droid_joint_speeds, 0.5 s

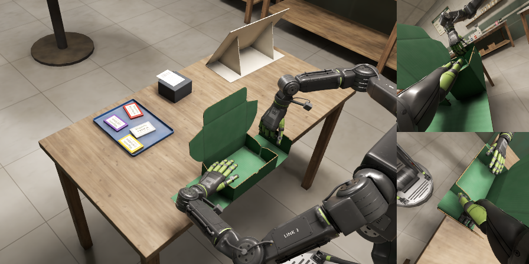R joints 81 30 -88 88 89 -76 -31, 479 -100 880, 0 -39 -92, 2 92 -39, 0, tips 65 95 80, 21 61 125, 4 60 125, -12 60 122, -33 84 109. L joints 33 47 -40 70 126 -71 -85, 465 223 807, -2 -52 -85, -22 84 -50, 29, tips 56 -104 73, 27 -143 97, 4 -153 102, -17 -145 97, -39 -122 86. Torso joints 401. Base. Camera -57 936 1921, 50 -53 -69, -70 -71 5

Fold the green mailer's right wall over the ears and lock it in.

[-0.26, 0.34, 0.11, 0.03, 0.14, 0.30, -0.41, 1.00, 0.000, 0.000, 0.000, 0.000, 0.000, 0.000, -0.002, -0.004, -0.002, 0.000, 0.000, 0.000, 0.000, 0.000, 0.000, 0.00, 0.00, 0.00, 0.00, 0.00, 0.00, 0.00, 0.68, -0.002, 0.000, -0.001, 0.000, 0.000, 0.000, 0.000, 0.000, 0.000, 0.000, 0.000, 0.000, -0.002, -0.003, -0.002, 0.000, 0.000, 0.000, 0.000]
